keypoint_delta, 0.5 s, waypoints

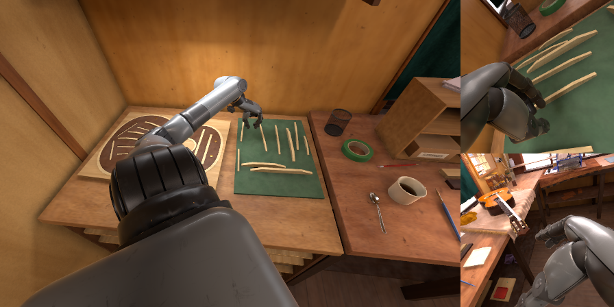R 521 233 -286, 14 65 75, 98 3 -21, 96, tips 17 -13 122, 29 106 123, 6 107 125, -18 107 121. L 98 544 654, 5 100 1, -99 5 -16, 15, tips 16 -31 124, 25 -63 125, 6 -62 125, -13 -40 66. Base. Head 62 48. Camera 1478, 0 75 67, 100 0 0

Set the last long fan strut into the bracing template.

R500500500 L554523504505499503497499496t500500500i500500500m500500500r500500500 B500500500
